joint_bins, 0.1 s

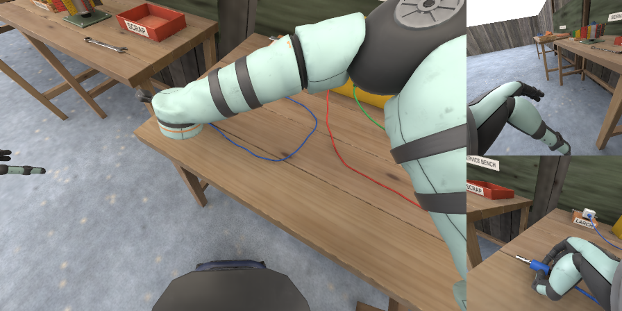R joints 128 23 -103 92 -148 85 -51, 603 108 12, 32 41 -85, 83 -56 5, 3, tips 15 26 90, 15 48 91, 6 36 57. L joints -65 86 74 144 62 -75 157, 427 431 51, 54 -21 -81, -39 -92 -3, 81, tips 13 10 103, 18 -89 104, 3 -89 105. Torso joints 100. Base. Camera 248 -1 358, 52 -3 -85, -3 -100 1

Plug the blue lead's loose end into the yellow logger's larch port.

131 130 130 128 131 129 125 0 128 128 128 128 128 128 128 128 128 128 128 128 128 128 128 128 255 128 128 128 128 128 128 128 128 128 128 128 128 128
